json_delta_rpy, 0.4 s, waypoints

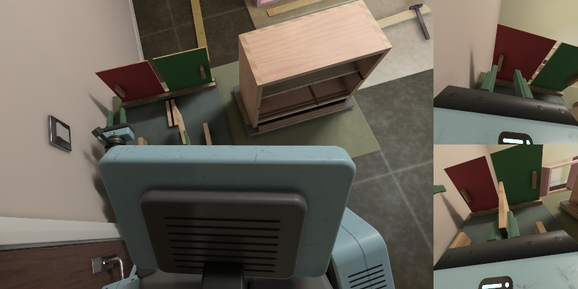R 552 34 156, 99 -6 -12, -6 -100 0, 8. L 691 238 224, 98 -12 -19, -12 -99 1, 36. Base. Camera 162 -55 1024, 33 -2 -94, -32 -94 -9

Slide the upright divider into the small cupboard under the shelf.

{"right": {"position": {"x": -110.8, "y": -102.4, "z": -8.5}, "rotation": {"roll": -0.1, "pitch": -3.7, "yaw": -0.2}, "grip": 0.00}, "left": {"position": {"x": -0.1, "y": 0.0, "z": -0.2}}, "base": {"forward": -0.1, "left": -0.1, "turn_left": 0.0}}
